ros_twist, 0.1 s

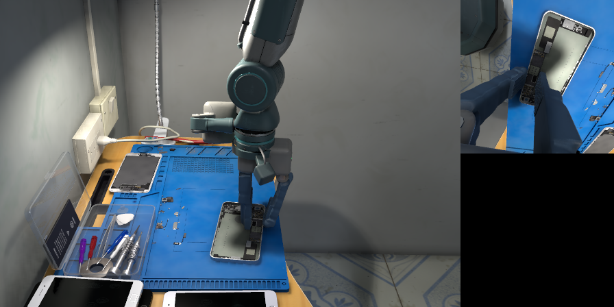R 152 506 17, 0 0 -100, 9 100 0, 19. Camera -560 527 527, 88 2 -47, 2 -100 1

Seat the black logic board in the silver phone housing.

twist: {linear: {x: 0.005, y: 0.007, z: 0.026}, angular: {x: 0.00, y: 0.00, z: 0.00}}
gripper: {position: 0.019}
